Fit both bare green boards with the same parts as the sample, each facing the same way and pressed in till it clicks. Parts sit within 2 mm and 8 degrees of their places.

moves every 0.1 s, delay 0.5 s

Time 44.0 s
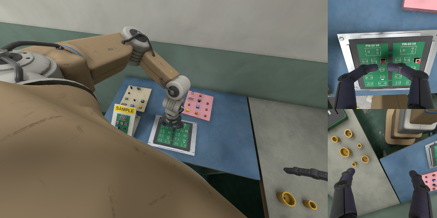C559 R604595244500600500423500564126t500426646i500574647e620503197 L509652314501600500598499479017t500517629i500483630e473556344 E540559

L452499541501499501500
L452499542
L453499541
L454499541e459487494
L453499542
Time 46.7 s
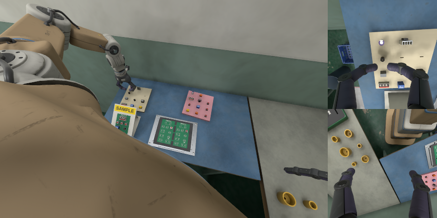C559 R605594244500600500423500564126t500426646i500574647e621503197 L440651376500600500598500480019t500518630i500482631e416544343 E540559

L500514499
L500516499
L500514499
L500510498
L500505498
hold
L500499499
hold
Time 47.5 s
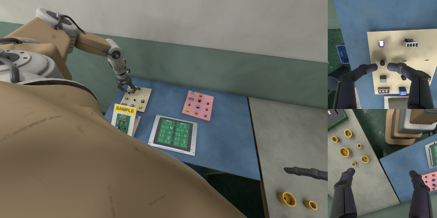C559 R605594244500600500423500564126t500426646i500574647e621503197 L440658376500600500598500480019t500518630i500482631e419548344 E540559

hold
Lt500494500i500505500
hold
Li500505500
Lt500497500i500505500
Lt500499498i500505497
Lt500493494i500513491
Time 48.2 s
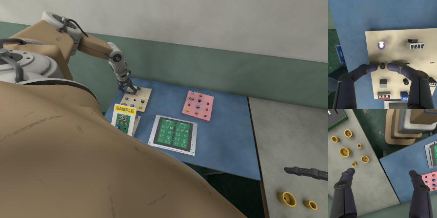C559 R605594244500600500423500564126t500426646i500574647e621503197 L440660376500600500598500480017t500517630i500483631e420549344 E540559

Lt500488490i500520485
Lt500487491i500521486
Lt500486492i500522486
Lt500486491i500523485
Lt500485490i500524484
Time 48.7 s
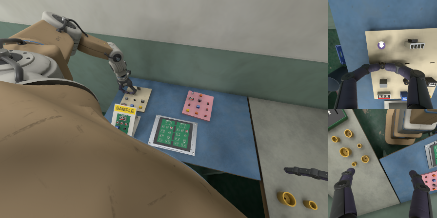C559 R605594244500600500423500564126t500426646i500574647e621503197 L440660376500600500598500480007t500513629i500489630e420549344 E540559

Li500524483
Lt500484489
L500497499i500524482
L500488499
L501478498
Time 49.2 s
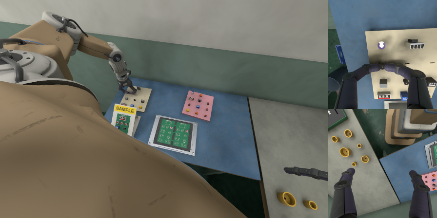C559 R605594244500600500423500564126t500426646i500574647e621503197 L440660376500600500598500480006t500512629i500489630e420549344 E540559

L504475496
L509478492
L521486484
L533494475e512497506
L543498467
L548499461
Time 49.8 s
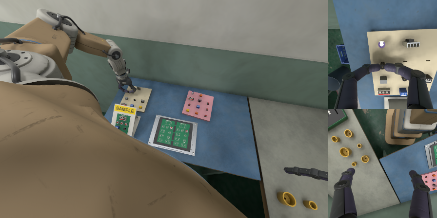C559 R605594244500600500423500564126t500426646i500574647e621503197 L440655376500600500598500480006t500512629i500489630e417545343 E540559

L548499457
L548498454
L547498453
L546499452e545508508
L544499452e550509505
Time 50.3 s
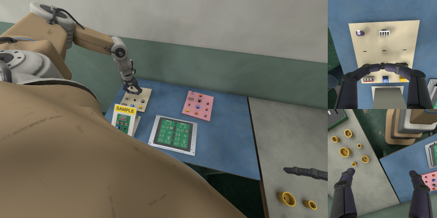C559 R605595244500600500423500564126t500426646i500574647e621503197 L456651364499600500598501480006t500512629i500489630e422544346 E540559

L544498450500501500500e554511501
L542498448499501500500e556512496
L539499448e557512491
L535499450e555512486
L529500455e548511483
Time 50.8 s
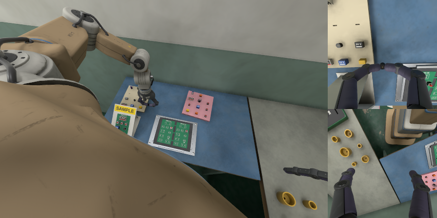C559 R604594244500600500423500564126t500426646i500574647e621503197 L482651340499600501598501480006t500512629i500489630e443549350 E540559

L522507466500500499500
L513514479
L505514490
L500512497
L498506501
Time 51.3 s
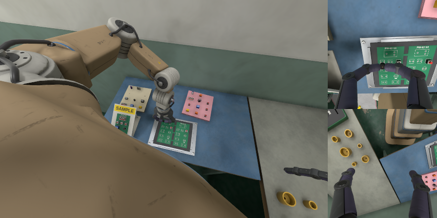C559 R604594244500600500423500564126t500426646i500574647e620503197 L503650314499600500598501479006t500512629i500489630e472555345 E540559

hold
L499499500
hold
hold
hold
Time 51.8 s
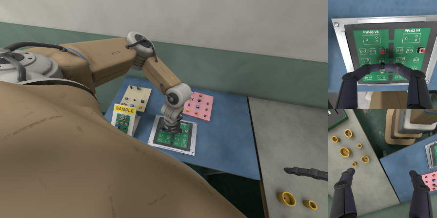C559 R604594244500600500423500564126t500426646i500574647e620503197 L508657306500600500598500479006t500512629i500489630e477561341 E540559

L498499500
hold
L498499500
hold
hold
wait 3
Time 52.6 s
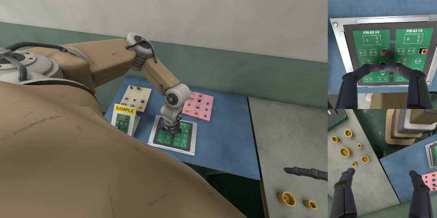C559 R604594244500600500423500564126t500426646i500574647e620503197 L508657307500600500598500479006t500512629i500489630e476561341 E540559

hold
L499501500500501500500
L499502500
L499502500
L499502500
L499503499
L499503499
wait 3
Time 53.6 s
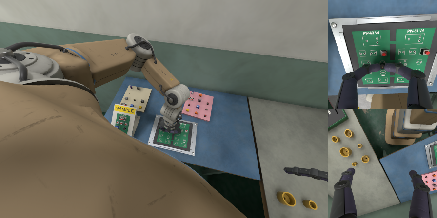C559 R604594244500600500423500564126t500426646i500574647e620503197 L508659307500600500598500478006t500512629i500489630e476562340 E540559

L499502500
L499504500
L499505500
L499506500
hold
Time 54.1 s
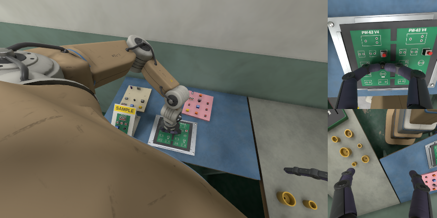C559 R604594244500600500423500564126t500426646i500574647e620503197 L508660307500600500598500478006t500512629i500489630e476562340 E540559

hold
L498501500
L498498500
hold
hold
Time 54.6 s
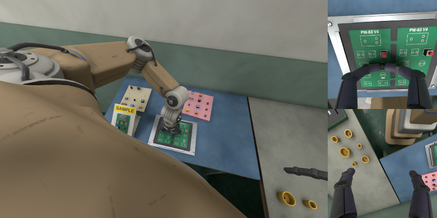C559 R604594244500600500423500564126t500426646i500574647e621503197 L508661307500600500598500478007t500512628i500488629e476563340 E540559

Lt500488492i500520487
Lt500496498i500508497
L499498500t500501500i500499500
Lt500503500i500497500
Lt500505500i500495500
L499499500
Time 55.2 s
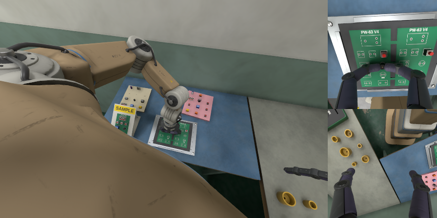C559 R604594244500600500423500564126t500426646i500574647e620503197 L508660307500600500598500478006t500512629i500489630e476563340 E540559

Li500497500
hold
hold
Li500499501
L499497500
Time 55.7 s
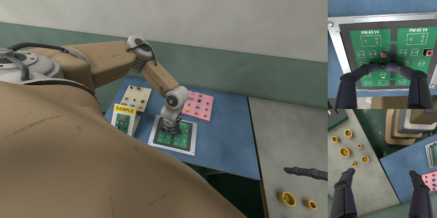C559 R604594244500600500423500564126t500426646i500574647e620503197 L508660307500600500598500478015t500517629i500485630e476563340 E540559

L499488500
L498479500t500500501
L497476503500497500500
L495478509500491500500
L491486523500479500500
L484495536500467501500
L476499547500457501500
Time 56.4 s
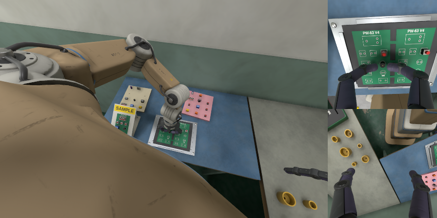C559 R604594244500600500423500564126t500426646i500574647e620503197 L508656307500600500598500478018t500518630i500483631e476560341 E540559

L469500553500450500500
L463499552500448500500
L460499549500448500500e450491504
L456499546500447500500
L452499542501447500500
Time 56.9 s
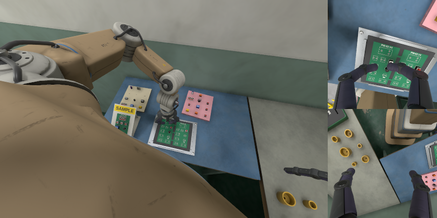C559 R604594244500600500423500564126t500426646i500574647e620503197 L501650322499600500597500525018t500518630i500483631e462555347 E540559

L448499538501447500500
L446499533500447500500
L449498527500451500500
L452499521501457500500
L464501513501468500500
